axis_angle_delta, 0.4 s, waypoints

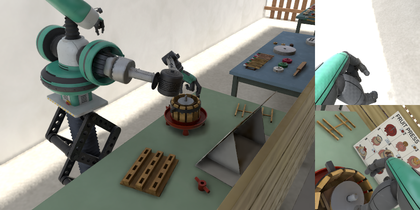R 454 -349 977, 0 -2 -100, 46 -89 1, 72, tips 15 2 124, 23 87 126, 6 91 125, -10 40 66, -22 39 60. L 482 468 1154, -1 -1 -100, -94 -34 1, 22, tips 15 -21 124, 15 -73 125, 7 -43 74, -10 -40 66, -21 -39 59. Base. Camera -599 -1152 1695, 61 61 -52, 69 -72 -3

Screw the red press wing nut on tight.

right position: -0.4 -9.7 2.5; rotation: -0.03 0.00 1.00 6.9; gripper: 5.7; thumb: 0.1 1.1 0.0; index: 0.0 -0.7 0.0; middle: 0.0 -0.8 0.0; ring: 0.0 0.0 0.0; little: 0.0 0.0 0.0
left position: 0.0 0.0 0.0; gripper: 2.2; thumb: 0.0 0.0 0.0; index: 0.0 0.1 0.0; middle: 0.0 0.0 0.0; ring: 0.0 0.0 0.0; little: 0.0 0.0 0.0
